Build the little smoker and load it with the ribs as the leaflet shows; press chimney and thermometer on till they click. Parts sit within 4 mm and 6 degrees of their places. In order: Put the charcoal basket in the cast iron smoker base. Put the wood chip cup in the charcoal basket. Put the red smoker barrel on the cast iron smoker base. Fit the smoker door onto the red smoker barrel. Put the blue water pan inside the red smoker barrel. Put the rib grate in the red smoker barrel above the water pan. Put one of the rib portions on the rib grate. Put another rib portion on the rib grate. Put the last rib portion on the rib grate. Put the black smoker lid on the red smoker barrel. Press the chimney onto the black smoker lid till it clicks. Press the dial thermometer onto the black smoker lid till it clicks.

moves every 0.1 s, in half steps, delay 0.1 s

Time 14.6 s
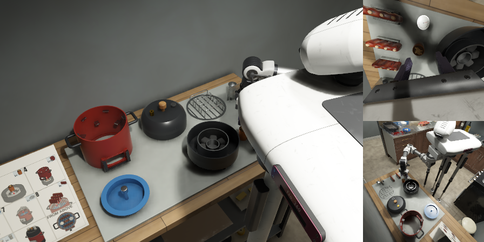C542 R555705476499600500446500416062e642657449

R495548513500492500500
R491528503
hold
hold
R500500500
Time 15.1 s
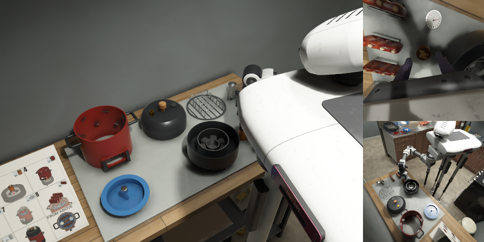C542 R556715479499600500452499413062e642662449

hold
R499512501
R499532501501500499500
R499548501
R499552499
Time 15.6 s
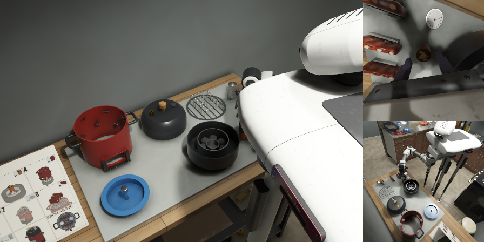C542 R556720479500600500452500413062e642665449

R500540500
R500520500
hold
hold
R500500500500500500475
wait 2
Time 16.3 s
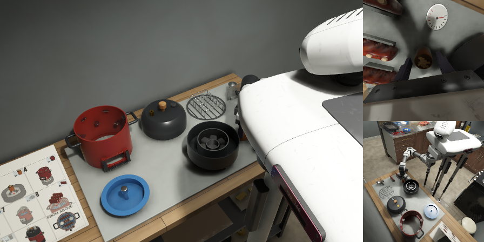C542 R556725479500600500451500413062e642667449

hold
hold
hold
hold
hold
R500478500
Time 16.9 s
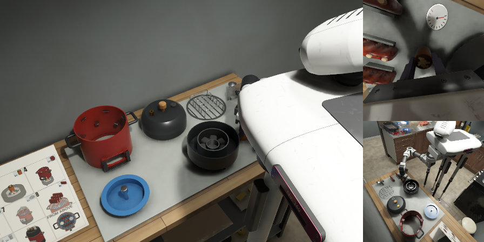C542 R556725479500600500451500413041e642667449

R500454500
R496424501500508500500
R490406498500516500500
R479394495500522500500
R468398489500524500500
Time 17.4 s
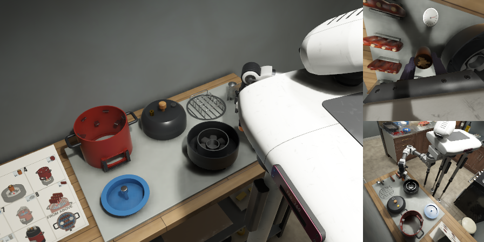C542 R554706479500600501444500417041e640657451

R450410476500526500500
R435428463500528500500
R420456447500530500500
R414484438500530500500
R414512432499528501500
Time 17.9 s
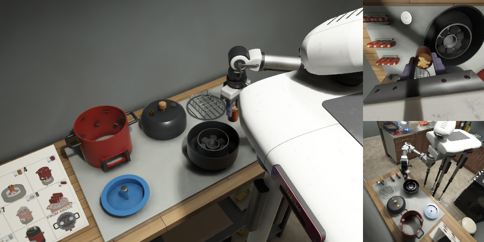C542 R537691468501600501425501434041e627643461

R421534434499526501500
R434550444499522501500
R450558456501518501500
R473556474
R489548488
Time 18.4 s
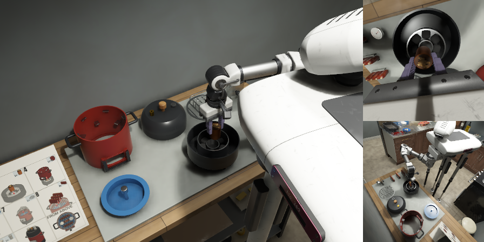C542 R522703456500600501415501448041e612642470

R499528499499500501500
R500512500
hold
hold
hold
R500508500
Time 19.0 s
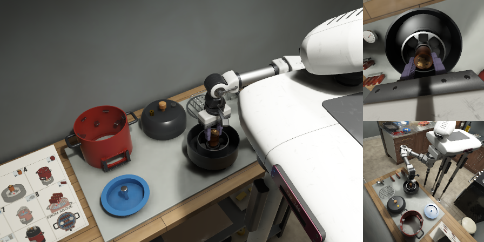C542 R522707455500600501415500448041e611644471

R499516501499500499500
R499526501
R500530500
R501534499
R500532500
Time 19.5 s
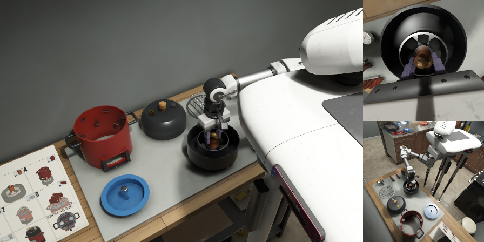C542 R522712455501600500415500448041e611646471

R500520500
R500508500
hold
hold
R500502500500500500513
hold
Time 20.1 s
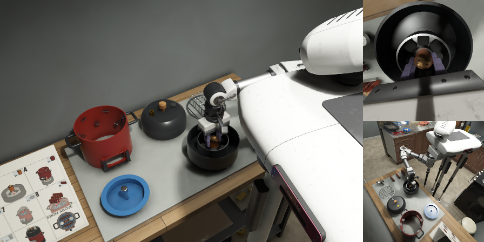C542 R522716455500600500415500448041e611648472

hold
hold
hold
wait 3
R500478500
R499458501
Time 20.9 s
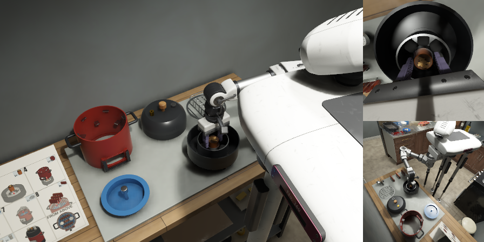C542 R522716455500600500415500448054e611648472

R490446501500502500500
R474448502500506500497
R447442505500510500500
R426436509500514500500
R408434510500516500491
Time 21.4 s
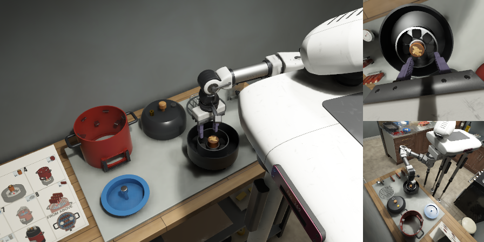C542 R515702456500600500412500452051e606642473

R399438510500520500485
R394446512500522500500
R392452514501522501492
R389458514501522501500
R389462514501522501500
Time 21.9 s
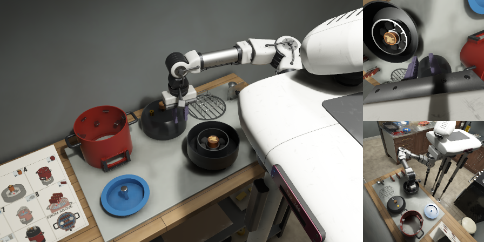C542 R486686459500600500405500470028e575631476

R386470514501522501500
R385478515501522501500
R383488516500522500500
R382496518501522501497
R385512518501520501500
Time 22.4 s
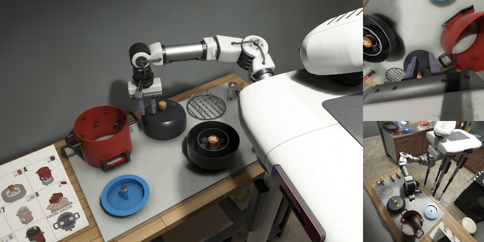C542 R457681462500600499401500489028e547630472

R395526517501516501500
R422538513501512501497
R452542510501508501497
R479530506
hold
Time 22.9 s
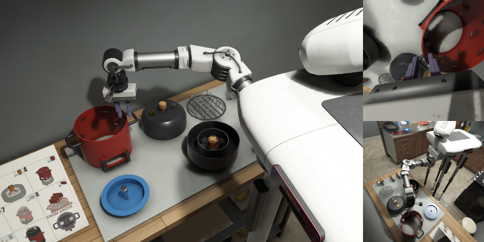C542 R439688465500600500400500499025e530636467

hold
hold
hold
hold
R503512497
R506524495500498500500
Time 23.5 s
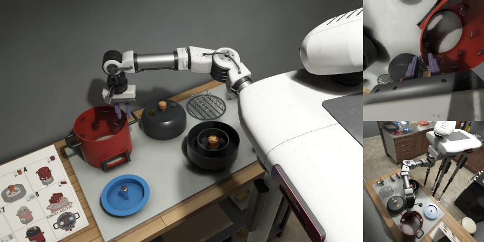C542 R439689465500600500400500499025e530636467

R506536495
R504542496
R501548499
R501552501
R501550501
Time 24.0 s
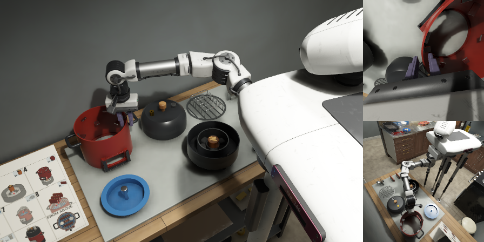C542 R440700464500600500400500498025e531641469

R500544500
R500526500
hold
R500502500
R500500500500500500475
hold
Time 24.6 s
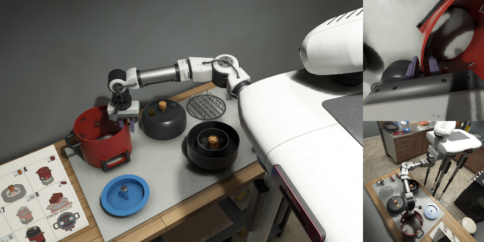C542 R440706464500600500400500498025e531644470

R500500500
hold
hold
hold
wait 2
R503478497
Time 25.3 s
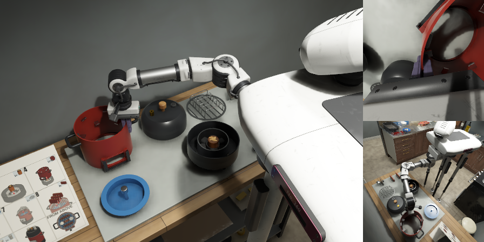C542 R440706464500600500400500498004e531644470

R509452495
R527422488
R547406480e559442510
R573402478e579436514
R587410476e591446516
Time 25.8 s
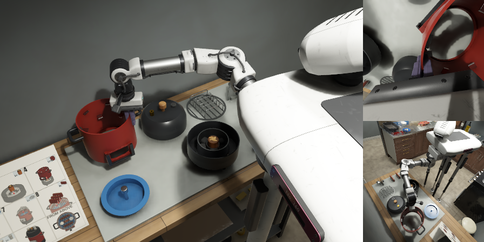C542 R450690461502600500400502498004e539634470

R597424477e597478524
R604436479e603490524
R608444483e607486517
R611450486e616480509
R614456486e619484504
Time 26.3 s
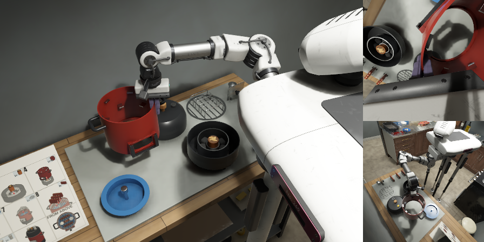C542 R476675456502600500400502497004e563628474

R616462489500502506500e622490498
R616470492e625498492
R618474494e625504487
R619480495e628514481
R620484497e630516471
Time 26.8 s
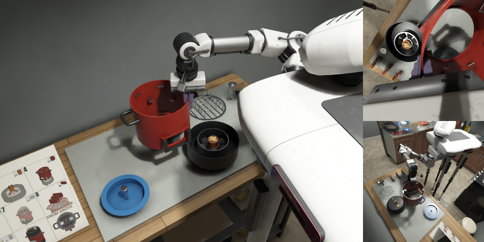C542 R505669455501600501400501498004e592627472

R622492498e631516459
R620496499e630524452
R620504502e629542447
R616512504e626544436
R600524504e611532428
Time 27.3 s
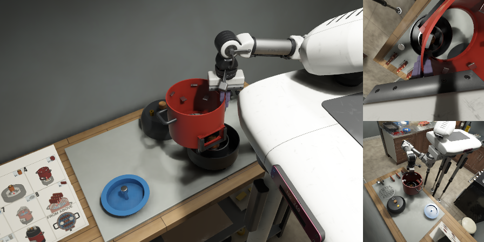C542 R536670455502600501400502498004e623633460

R576532502e593516426
R542538501e562514450
R517538501e533520477
R501524501e516518493
hold
